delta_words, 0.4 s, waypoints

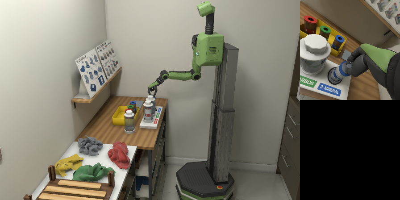R 18 966 2573, 0 100 0, -97 0 24, 10, tips 15 33 124, 24 59 126, 6 58 125, -10 43 56. Base. Camera 1141, 0 37 93, 100 1 0

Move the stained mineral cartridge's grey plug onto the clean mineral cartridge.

R right 1 down 21 away 1 ccw 1 close 10t501510497i499495498m500496498r500499501 B500500500
